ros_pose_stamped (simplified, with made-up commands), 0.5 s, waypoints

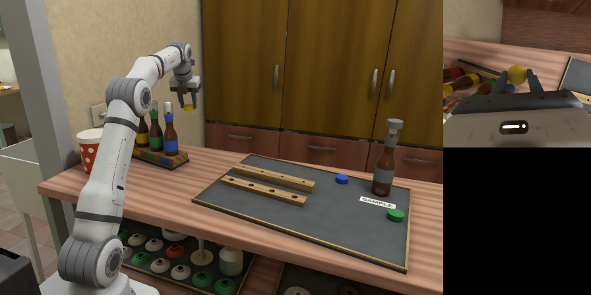R 730 105 1351, 33 7 -94, 21 -98 0, 42. Base. Camera -334 -500 1662, 85 37 -38, 39 -92 -1
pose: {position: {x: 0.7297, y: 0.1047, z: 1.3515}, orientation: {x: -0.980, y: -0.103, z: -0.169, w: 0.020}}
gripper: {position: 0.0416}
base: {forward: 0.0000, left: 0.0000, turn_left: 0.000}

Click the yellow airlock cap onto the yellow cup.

pose: {position: {x: 0.6792, y: 0.2563, z: 1.4247}, orientation: {x: -0.963, y: -0.209, z: -0.166, w: 0.039}}
gripper: {position: 0.0321}
base: {forward: -0.0001, left: 0.0000, turn_left: 0.000}
